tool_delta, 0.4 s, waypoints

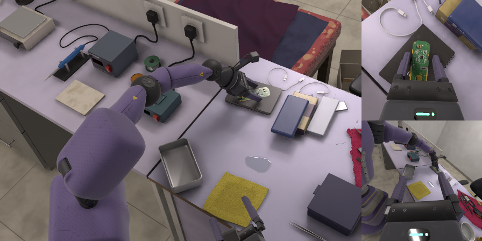R -17 860 437, -31 7 95, 85 -42 31, 68. L 80 1114 971, 70 71 8, 12 0 -99, 47. Camera 1142, -11 78 62, 99 13 0

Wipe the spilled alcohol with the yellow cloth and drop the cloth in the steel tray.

R500500500 L529527457499500500503
